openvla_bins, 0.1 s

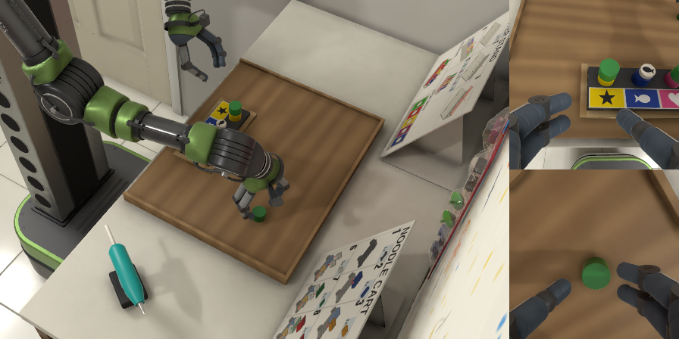R 13 77 1370, -3 60 80, -89 35 -30, 42, tips 0 -30 145, 12 29 147, -12 29 147. L -106 -243 1518, 50 76 41, -56 65 -52, 42, tips 0 30 146, 12 -29 147, -12 -29 147. Base. Camera 1201, 3 -60 -80

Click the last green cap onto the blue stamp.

128 131 132 128 128 128 68 128 131 128 128 125 128 128 125 128 128 128 128 128 128 128 84 128 128 128 128 128 128 128 128 128 128 128 128
